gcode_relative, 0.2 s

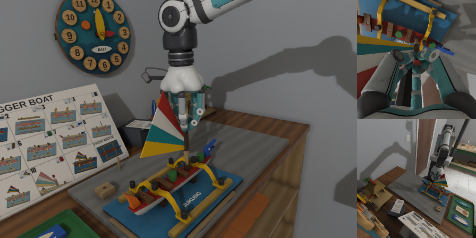R 671 171 210, 1 -1 -100, -57 -82 0, 10, tips 0 -13 147, 13 -4 147, 8 11 146, -7 10 147, -12 -4 146. Base. Camera 299 596 432, 64 -69 -35, -75 -66 -6

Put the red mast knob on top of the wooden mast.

G91 G1 X0.0 Y0.0 Z0.0 A0.0 B0.0 C0.0 S11.1
M100 (thumb) 0.0 -3.0 2.0
M100 (index) 4.0 -1.0 2.0
M100 (middle) 2.0 4.0 2.0
M100 (ring) -2.1 4.0 2.0
M100 (little) -4.0 -1.0 2.0
